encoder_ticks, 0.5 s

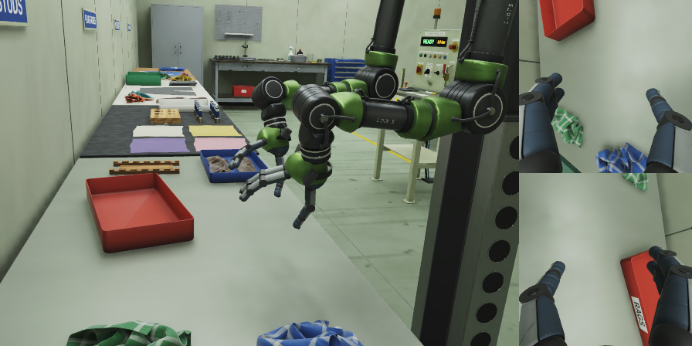R joints -11 -1 93 26 -97 -6, 500 -27 977, 47 53 -70, 83 0 56, 120, tips 0 -69 146, 12 68 146, -12 68 147. L joints 5 -1 97 13 -106 -13, 509 185 977, 51 -31 -81, -85 0 -53, 120, tips 0 69 145, 12 -68 147, -12 -68 147. Torso joints 830. Base. Camera 727 1047 1316, -20 -94 -29, -98 20 4
1921,2042,3106,2344,944,1974,120,0,-69,146,12,68,146,-12,68,147,2103,2035,3155,2200,841,1902,120,0,69,145,12,-68,147,-12,-68,147,830,0,0,2048

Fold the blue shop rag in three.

1921,2041,3106,2344,944,1973,120,0,-68,145,12,68,146,-12,68,147,2102,2035,3156,2199,841,1903,120,0,69,145,12,-68,147,-12,-68,147,830,8,138,2048
